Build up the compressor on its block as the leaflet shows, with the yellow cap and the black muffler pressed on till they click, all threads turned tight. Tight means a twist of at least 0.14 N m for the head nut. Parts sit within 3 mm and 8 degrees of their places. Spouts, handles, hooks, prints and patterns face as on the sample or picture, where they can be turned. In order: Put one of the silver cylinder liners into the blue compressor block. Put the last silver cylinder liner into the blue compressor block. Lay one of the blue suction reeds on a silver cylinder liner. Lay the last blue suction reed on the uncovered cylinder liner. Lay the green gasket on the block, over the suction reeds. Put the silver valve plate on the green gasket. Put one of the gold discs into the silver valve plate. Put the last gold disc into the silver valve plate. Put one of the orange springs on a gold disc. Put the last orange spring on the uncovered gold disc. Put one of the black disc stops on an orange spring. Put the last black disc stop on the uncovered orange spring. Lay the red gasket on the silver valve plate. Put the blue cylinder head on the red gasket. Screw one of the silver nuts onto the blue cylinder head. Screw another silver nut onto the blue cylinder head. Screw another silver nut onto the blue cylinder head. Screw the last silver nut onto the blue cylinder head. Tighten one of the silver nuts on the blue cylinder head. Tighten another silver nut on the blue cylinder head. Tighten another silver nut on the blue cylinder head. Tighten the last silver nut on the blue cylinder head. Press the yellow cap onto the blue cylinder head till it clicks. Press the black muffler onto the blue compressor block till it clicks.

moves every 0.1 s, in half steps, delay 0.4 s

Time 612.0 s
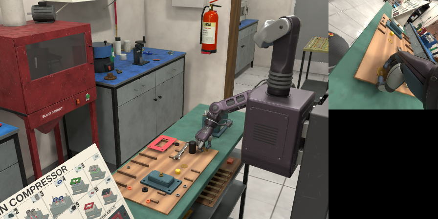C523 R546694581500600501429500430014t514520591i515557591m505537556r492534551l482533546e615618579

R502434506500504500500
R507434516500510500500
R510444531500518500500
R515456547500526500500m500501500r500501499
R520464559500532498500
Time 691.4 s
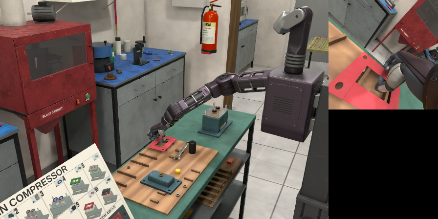C523 R490691598501600499412501547015t514520590i515559592m506536562r492533556l482533550e571619603

R502500498t500501499i501498498
Rt500503498i501495497m500500498r500500498l500500498
Rt500504498i501494497m500500497
Rt500505499r500500497l501500498
Ri501493497m500500497l501501498
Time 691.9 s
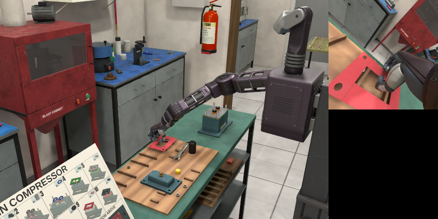C523 R490691598501600499412501547012t514521591i515555592m506536562r492533556l482533550e571619603

Rm500500497r500500498
Rr500500498l500500498
Rm500500497r500500498l500500498
hold
R500486498m500500497r500500498l500500498
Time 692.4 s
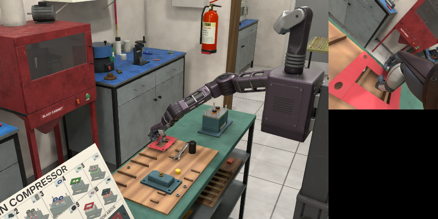C523 R490691598501600499412501548011t515522591i515555592m506536558r492533552l483534547e571619603

R502464498
R515446507
R534442522m500501499r500501498l500501499
R555442536
R571442549e565450570
R582440555t500503498i500494498r500501500l500501500e577446571
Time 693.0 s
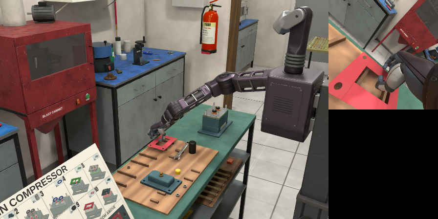C523 R490687598501600499412501548011t515522591i515555592m506536554r492533549l482533544e572616606

R584440556m500500501
R586442556500502498500
R584442558m500500502r499501501l500499501
R586448558
R590456560
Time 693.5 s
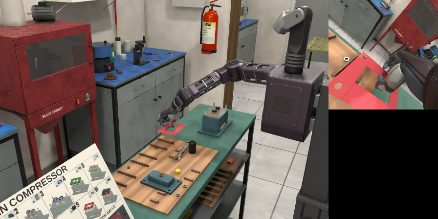C523 R504674608500600500412500548012t515522591i515555592m506537553r492534548l482535543e584606619

R595468564e604474527
R595478566500502500500e604478519
R595488566
R597496564
R592500562
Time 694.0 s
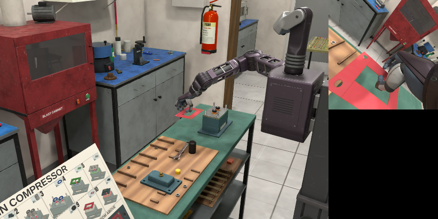C523 R528660624501600500413501548012t515522591i514555592m506537555r491536549l482534544e614597633

R584498558
R567500546
R544504531
R523506514
R508504505502502498500
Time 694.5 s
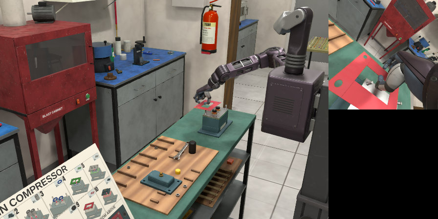C523 R552658641500600499413501549012t515522591i514555592m506537555r491536549l482534544e639596633

hold
hold
hold
hold
hold
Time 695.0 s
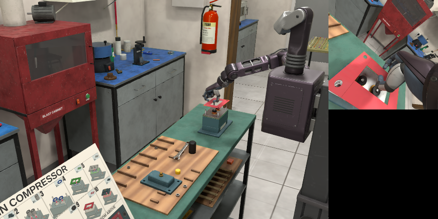C523 R560659647501600500413501550012t515522591i514555592m506537555r491536549l482534544e645597632

R498498496
hold
hold
hold
hold
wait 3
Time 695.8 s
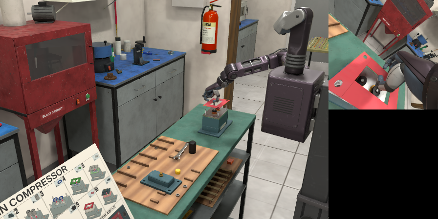C523 R560659647501600500413501550012t515522591i514555592m506537555r491536549l482534544e645597633

hold
R500512498502496502500
R498524498506494504500
R498526498506494506500
R498520496506496504500
R500512498
Rt498503499i501494497l501500501
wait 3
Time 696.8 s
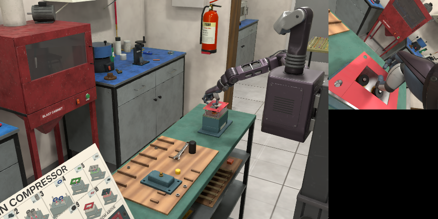C523 R560664647498600504411497546012t515522591i514555592m506537555r491536549l482534544e645599633

hold
hold
hold
hold
hold
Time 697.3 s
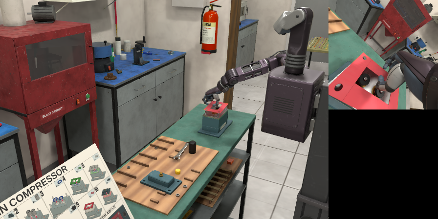C523 R560664647498600504411496546012t514522591i514555592m506537555r491536549l482534545e645599633

R500500498500504500500
hold
R500500496500506500500
hold
R498500496500504500500
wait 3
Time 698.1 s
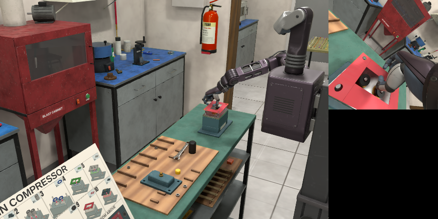C523 R560664647498600504413496549012t514522591i514555592m506537555r491536549l482534545e645600633

Rt500503498
hold
hold
hold
hold
R502500498
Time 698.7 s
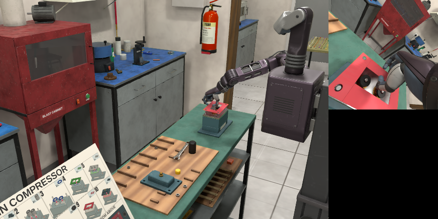C523 R559664647498600504414496550012t514522591i514555592m506537555r491536549l482534545e644600633

hold
R502502498
R500504498
R500506498
R498506498e494496502
R500506498
R500504498
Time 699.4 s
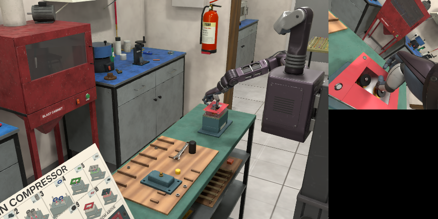C523 R560665647498600504414496550012t514522591i514555592m506537555r491536549l482534545e645600633

R500504498
hold
hold
hold
hold
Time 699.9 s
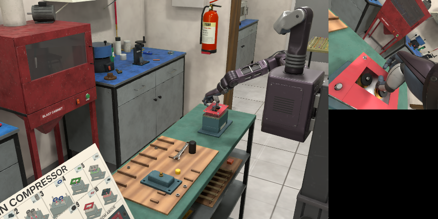C523 R560666647498600504414496550012t514522591i514555592m506537555r491536549l482534545e644600633

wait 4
R500500498
R500506498
R500510498
R500512496
R500510496
R500510498
R500510498t501502499i501496499
Rt500501500i500499500
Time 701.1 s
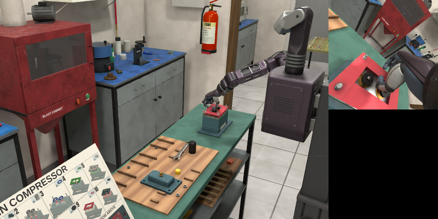C523 R560668647498600504414496550012t514522591i514555592m506537555r491536549l482534545e643600633

Rt500499500i500501500
Rt499496500i499504499
Rt499494500i499507500
R500500498t499496500i499506500m500499504r500500502l500500501
Rm500500505r500500503
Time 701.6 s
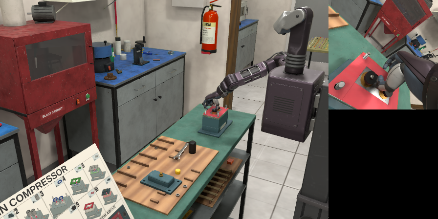C523 R560670647498600504414496550012t514521591i514555592m506537555r491536549l482534545e643601633

Ri500501499m500500505r500498504
Rm500500504l500500501
Rr500499503l500500501
Rt501501499l500500501
Rl500500501
